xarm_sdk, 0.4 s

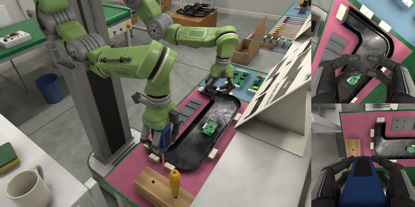R 540 -254 1001, 0 0 -100, 0 100 0, 35, tips 19 -25 146, 18 26 146, -18 26 146, -18 -25 146. L 512 208 874, 0 0 -100, 85 52 0, 12, tips 18 14 131, 18 -14 131, -18 -14 130, -18 14 130. Base. Camera 798 -567 1477, -50 58 -64, 79 61 -7
right.set_servo_cartesian([539.9, -254.4, 1000.7, -180.0, -0.2, 180.0])
right.set_gripper_position(238)
right.move_thumb(18.6, -25.3, 145.9)
right.move_index(18.4, 26.0, 146.1)
right.move_middle(-18.4, 26.1, 146.1)
right.move_ring(-18.4, -25.3, 145.9)
left.set_servo_cartesian([512.2, 208.3, 874.0, 180.0, 0.3, 121.5])
left.set_gripper_position(79)
left.move_thumb(18.4, 14.0, 130.8)
left.move_index(18.4, -13.7, 130.6)
left.move_middle(-18.4, -14.0, 130.1)
left.move_ring(-18.4, 14.0, 130.4)
base.move(0.0, 0.0, 0.0)

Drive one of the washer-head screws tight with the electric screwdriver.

right.set_servo_cartesian([551.1, -155.2, 1001.9, -180.2, -0.2, 180.0])
right.set_gripper_position(137)
right.move_thumb(18.4, 0.4, 135.5)
right.move_index(18.4, -10.6, 129.7)
right.move_middle(-18.4, -10.5, 129.6)
right.move_ring(-18.4, 10.4, 129.5)
left.set_servo_cartesian([511.5, 258.4, 874.3, 180.0, 0.2, 94.1])
left.set_gripper_position(80)
left.move_thumb(18.4, 13.5, 130.9)
left.move_index(18.4, -13.5, 130.6)
left.move_middle(-18.4, -13.6, 130.2)
left.move_ring(-18.4, 13.9, 130.4)
base.move(0.1, 0.0, 0.0)
